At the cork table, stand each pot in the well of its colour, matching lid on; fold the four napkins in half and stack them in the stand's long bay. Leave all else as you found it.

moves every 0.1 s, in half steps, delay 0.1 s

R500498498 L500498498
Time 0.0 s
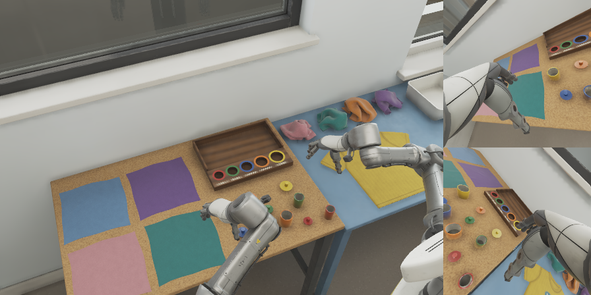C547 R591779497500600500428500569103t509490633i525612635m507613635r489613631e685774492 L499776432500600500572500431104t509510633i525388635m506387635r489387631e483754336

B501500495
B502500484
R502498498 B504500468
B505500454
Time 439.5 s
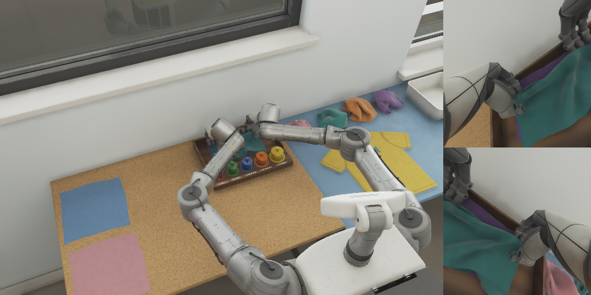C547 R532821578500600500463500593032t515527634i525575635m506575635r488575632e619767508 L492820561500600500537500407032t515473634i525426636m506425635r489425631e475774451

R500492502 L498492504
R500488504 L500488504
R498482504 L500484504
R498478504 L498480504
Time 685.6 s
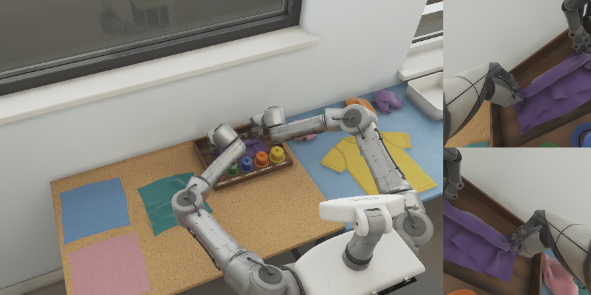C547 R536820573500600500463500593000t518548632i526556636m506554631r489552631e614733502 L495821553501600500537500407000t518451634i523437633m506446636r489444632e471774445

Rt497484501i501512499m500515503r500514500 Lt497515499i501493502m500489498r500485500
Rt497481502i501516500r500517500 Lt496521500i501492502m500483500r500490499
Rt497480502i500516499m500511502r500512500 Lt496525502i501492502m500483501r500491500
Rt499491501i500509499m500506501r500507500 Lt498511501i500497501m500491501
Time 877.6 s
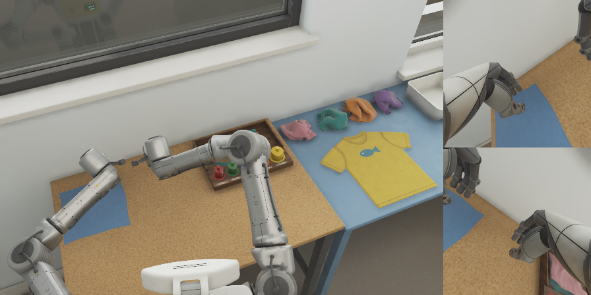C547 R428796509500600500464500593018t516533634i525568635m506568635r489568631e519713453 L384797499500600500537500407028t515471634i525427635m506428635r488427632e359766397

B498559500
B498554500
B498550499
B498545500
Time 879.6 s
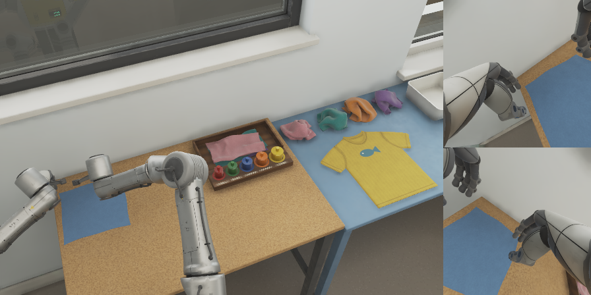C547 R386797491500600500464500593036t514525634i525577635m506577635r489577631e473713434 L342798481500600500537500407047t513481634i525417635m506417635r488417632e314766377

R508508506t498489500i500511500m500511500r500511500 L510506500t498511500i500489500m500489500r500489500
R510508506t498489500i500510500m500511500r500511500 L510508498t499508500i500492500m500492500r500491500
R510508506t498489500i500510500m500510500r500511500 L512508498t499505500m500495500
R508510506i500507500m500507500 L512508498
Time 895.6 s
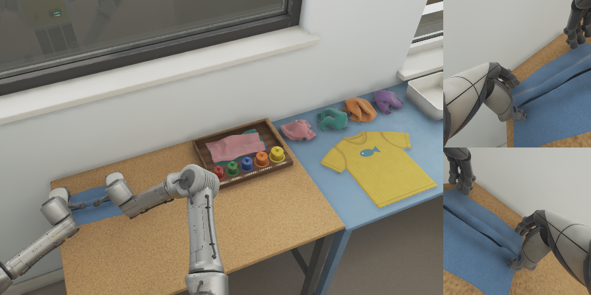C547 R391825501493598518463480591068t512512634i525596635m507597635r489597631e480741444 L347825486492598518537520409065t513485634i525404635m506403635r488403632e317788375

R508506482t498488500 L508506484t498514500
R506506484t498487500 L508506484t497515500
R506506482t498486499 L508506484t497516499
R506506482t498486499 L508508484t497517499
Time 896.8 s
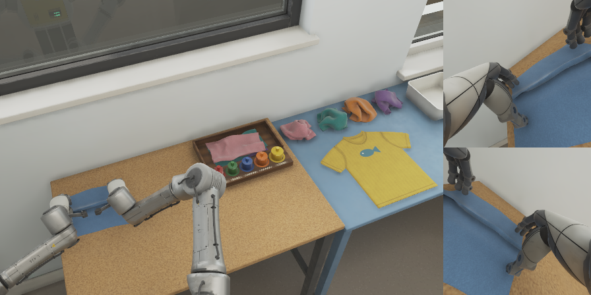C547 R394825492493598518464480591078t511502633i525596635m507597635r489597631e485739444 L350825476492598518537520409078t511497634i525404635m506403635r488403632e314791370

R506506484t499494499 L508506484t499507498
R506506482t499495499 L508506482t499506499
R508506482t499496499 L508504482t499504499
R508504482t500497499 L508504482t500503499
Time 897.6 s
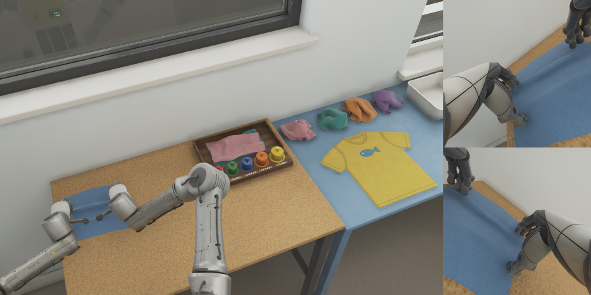C547 R396825486493598519464480591073t512506632i525596635m507597635r489597631e488739444 L353825470492598518537520409072t512492632i525404635m506403635r488403632e312792367

R506504482 L508504484
R506504484 L508504486
R506504488 L506504488t499508500
R504504490 L504504490
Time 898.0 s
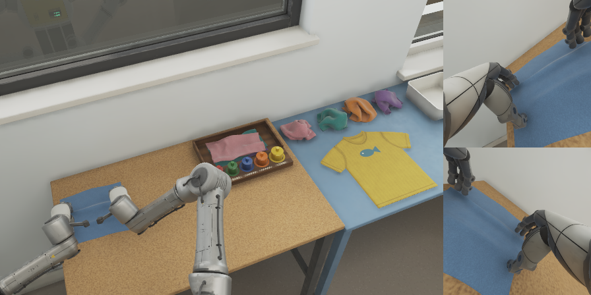C547 R397825484493598519463480591071t512509633i525596635m507597635r489597631e489739444 L354825468492598518537520409073t512493632i525404635m506403635r488403632e311793366

L504504492
R502502494
hold
Rt499493500 Lt499509499
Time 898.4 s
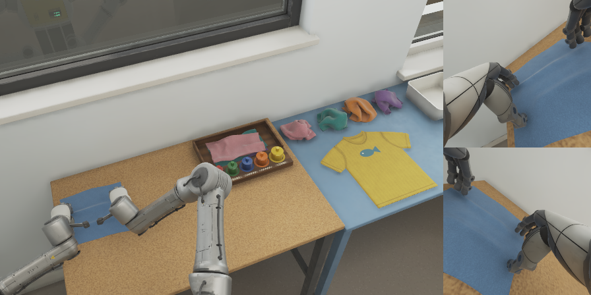C547 R398825483493598518463480591071t512509633i525596635m507597635r489597631e490739444 L354825467492598518537520409073t512493632i525404635m506403635r488403632e311794366

hold
Lt499509499
Rt499492499 Lt499509499
hold
R502502494t499493499 L504502494
Rt499494500 L506502492t499509500
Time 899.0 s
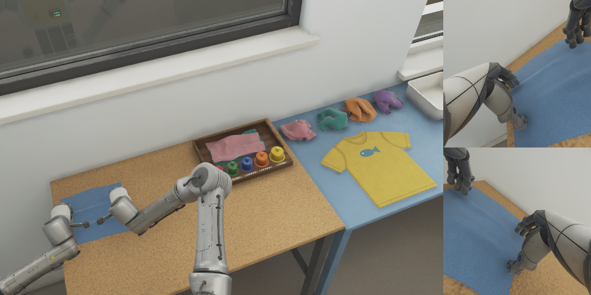C547 R397825483493598518463480591072t512508632i525596635m507597635r489597631e490739444 L354825467492598518537520409075t511495631i525404635m506403635r488403632e311794366

R502502494 L506502490
R504502494t499494500 L506502488
R504502492 L506504486t499508499
Rt499493500 L506504488
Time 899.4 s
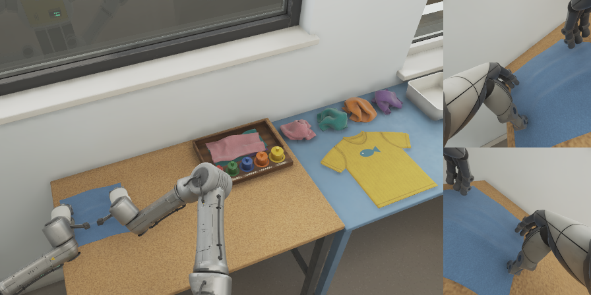C547 R398825482493598518463480591072t512508632i525596635m507597635r489597631e490739444 L355825465492598518537520409077t511497632i525404635m506403635r488403632e311794365

R502502494 L504502492
L502502494t499508499
hold
L502502496
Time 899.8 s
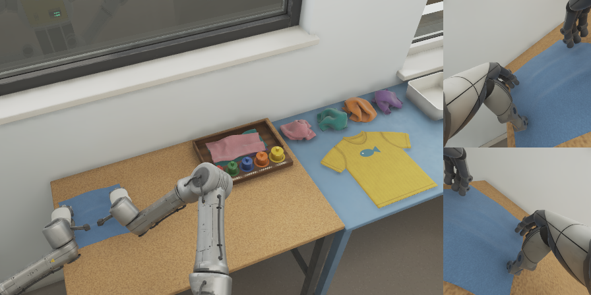C547 R398825482493598518464480591073t512507632i525596635m507597635r489597631e490739444 L355825464492598518537520409078t511498631i525404635m506403635r488403632e310794365

Rt499493499 Lt499507499
hold
R502500498500500500500t500500501i500495500m500496500r500497500 L500500498t500499502i500505500m500504500r500503500
R500496498498500500500t501506502i500492500m500493500r500493500 L500496500498502500500t501493502i500509500m500507500r500506500
R500490502496500500500t501509502i500490500m500490500r500490500 L498492504496502498500t502489502i500511500m500510500r500509500
R498486506494500498500t501509501i500490500m500490500r500490500 L496486510494500496500t502489501i500511500m500510500r500510500
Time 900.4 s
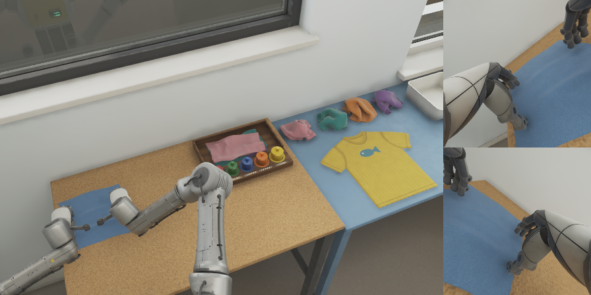C547 R398825482493598517463481591068t512508633i525592635m507593635r489594631e490739444 L355825464493598517536519409073t511498633i525409635m506407635r488406632e310794365

R496484508492500496500t501509500i500489500m500489500r500490500 L496484512492500496500t502490500i500511500m500511500r500511500
R494488510490500496500t501509500i500489500m500489500r500490500 L496488514492500496500t502490500i500511500m500511500r500511500
R494494512490500496500t502509500i500489500m500489500r500489500 L494494516492500496500t502490500i500510500m500511500r500511500
R494498514492500496500t502510500i500496500m500495500r500489500 L494496516490500496500t502490501i500504500m500505500
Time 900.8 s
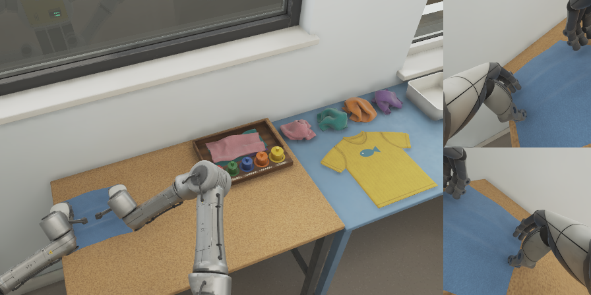C547 R397823483495599511463488592042t513519634i525578635m507579635r489581632e489735443 L354823466495599511537512408045t513483634i525423635m506421635r488419632e311791367

R494498514490500496500t502509500i500495500m500495500r500495500 L494498516490500496500t501491501i500504500m500505500r500506500
R494496514490500496500t500502500m500498500r500497500 L494498516490500496500i500500501m500501500r500504500
R494496512492500496500t501512497i499490498m500494499e474488497 L494496516490500496500t500493498i500506499m500505499
R496498512490500496500t500501500i500499500m500498500 L494496514492500496500t500499500i500501500m500501500
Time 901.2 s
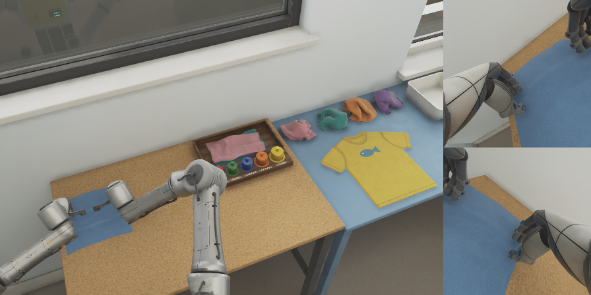C547 R396823487498600503463496593025t515529634i525571635m506571635r489571632e486734442 L353823470499600503537504407027t515472635i525429635m506428635r488428632e313788371

R496498514490500494500t500505499i500498500m500498500 L494498514492500496500t500498500i500502500
R494500514492500494500t501513496i499494498m500496498 L494502516490500496500t501487497i499506498m500502499
R494502512492500496500t500498501i500502500m500501500 L494504516490500496500t500499500i500499500m500501500
R494508512492500496500 L496506512492500496500t500502501
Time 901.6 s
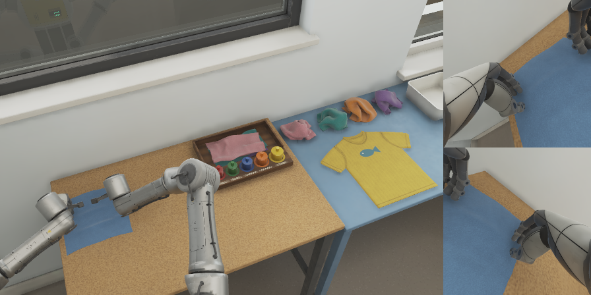C547 R395823490502600496463505593012t517538632i524565634m506568635r489571632e481731442 L352823473502600496537495407019t516467634i524433635m506430635r488429632e316785375

R496508510492500498500i501506502 L496506510494500498500m500499501
R498504506496500498500 L496504506496500498500
R500502502498500498500 L498502502
L500500500500500500500
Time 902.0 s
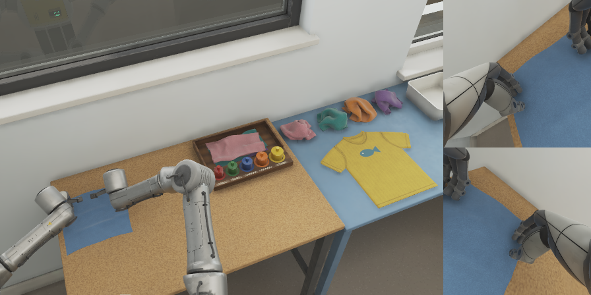C547 R394825492504599490463511592021t515532634i525570636m507570635r489571632e477733442 L351825476504599490537489408022t515468634i525430635m506430635r488429632e318784377

hold
hold
L502498498
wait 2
R502498494 L504498490
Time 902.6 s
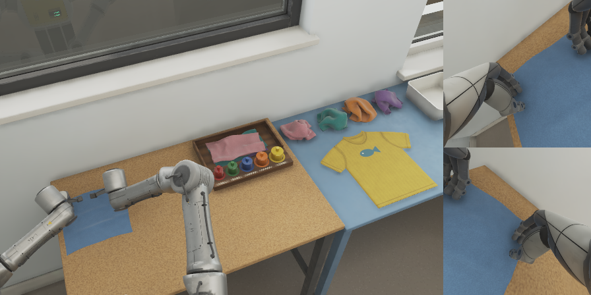C547 R394825492504599489463511592021t515532634i525570636m507570635r489571632e477733442 L351825476504599490537489408022t515468634i525430635m506430635r488429632e319784377

R506498490 L506498484
R506498488 L508498482498500500500
R506498488 L506498482e496496498
R504498492 L504498488
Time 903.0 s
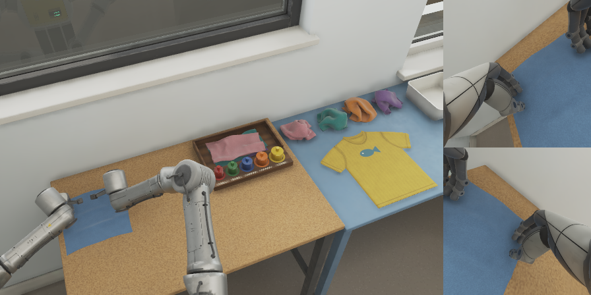C547 R394825491504599490463511592021t515532634i525570636m507570635r489571632e478732442 L352825474504599489537489408022t515468634i525430635m506430635r488429632e318785376

hold
L502498498
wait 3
L502496498
hold
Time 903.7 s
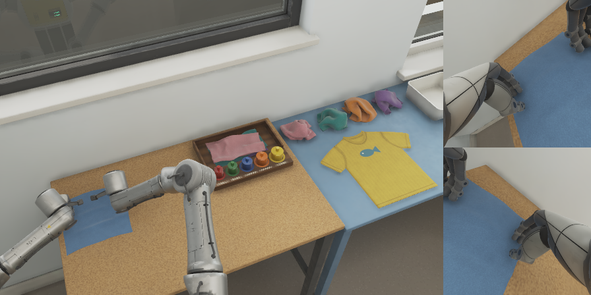C547 R395825490504599489463511592021t515532634i525570636m507570635r489571632e478732442 L352825472504599489537488408022t515468634i525430635m506430635r488429632e317784376

hold
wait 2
R500500498 L502502498
R500502498
R502502498 L500504498
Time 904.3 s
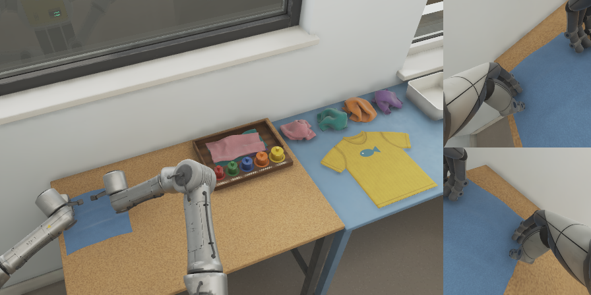C547 R395825490504599489463511592021t515532634i525570636m507570635r489571632e478732442 L352825472504599489537488408022t515468634i525430635m506430635r488429632e317784376

R502500498 L500502500
R502500498 L502502498
L502502498
L500504498
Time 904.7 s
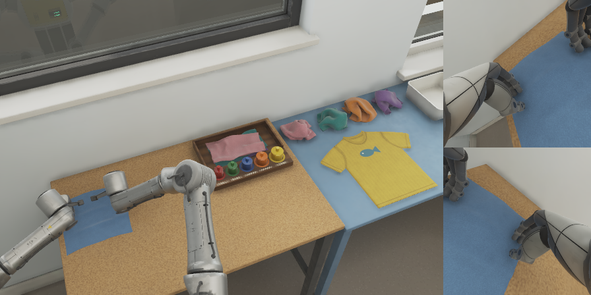C547 R395826490504599489463511592021t515532634i525570636m507570635r489571632e478733442 L352826473504599489536488408022t515468634i525430635m506430635r488429632e317785376

R500500496 L500504498
L502504496
R502500496 L502504494
R504500494 L502504492
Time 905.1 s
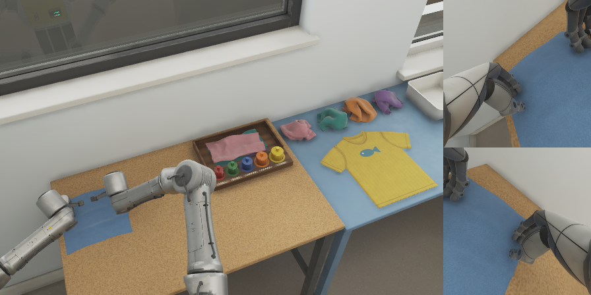C547 R395826490504599489463511592021t515532634i525570636m507570635r489571632e478733442 L353826472504599489537489408022t515468634i525430635m506431635r488429632e317785376

R504500492 L504504490
R504500490 L504504488
R504500490 L506506488i500503500
R506500490 L506506486
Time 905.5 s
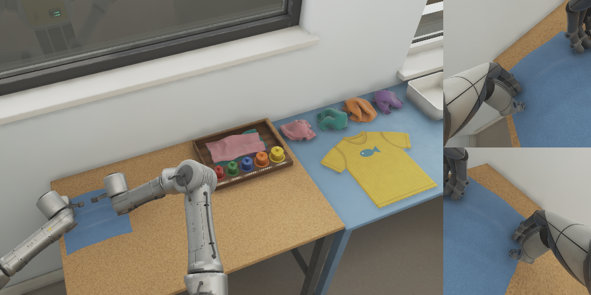C547 R395826488504599490463511592022t515532634i525570636m507570635r489571632e479733442 L353826471504599490537489408023t515468634i525427636m506430635r488429632e316785375

R506502488 L506504486i500505500
R506502488 L506504486
R504502486 L506504486i500505499
R504502486i499498499 L504504486i500505499
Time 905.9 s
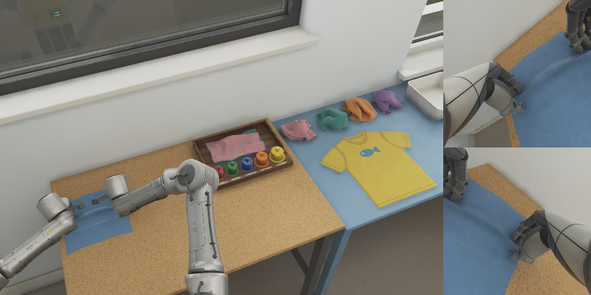C547 R396826487504599490463511592022t515532634i525571636m507570635r489571632e480732442 L354826469504599490537489408023t515469635i525429636m506430635r488429632e316786374

R506502486 L504504486
R506502488i499498499 L504502486i499503499
R506502490 L504502488
R504502492 L504502490
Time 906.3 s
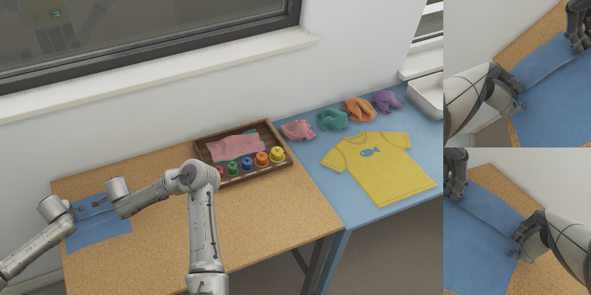C547 R397827484504599490463511592022t515532634i524570635m507570635r489571632e482732442 L355826467504599490537489408021t515469635i525432635m506430635r488429632e315787373

R504502492i500499500 L504502492i499500500
L502502494i500499500
L502502494i500499500
R502502496
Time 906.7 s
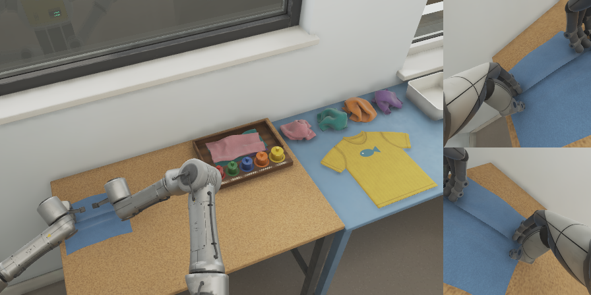C547 R397827483504599490463511592022t515532634i524570635m507570635r489571632e482732442 L355827466504599489537489408021t515469635i524432635m506430635r488429632e314787372

Ri501498500 Li500499500
hold
Ri501498501
Li501499501
R500498498500500500500 L500498498500500500500
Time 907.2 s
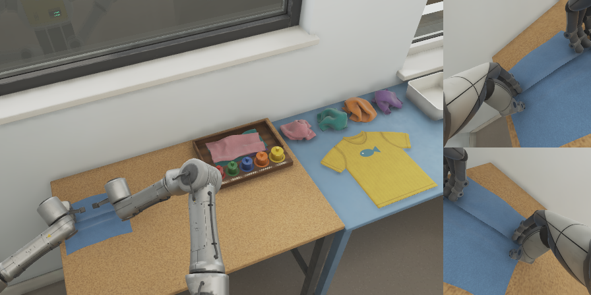C547 R397827483504599490463511592021t515532634i525569635m507570635r489571632e482732442 L355827466504599489537489408022t515469635i524431635m506430635r488429632e314787372

R500500498
hold
Ri499500499
R500498498i499501499 L500498498
Li500498500
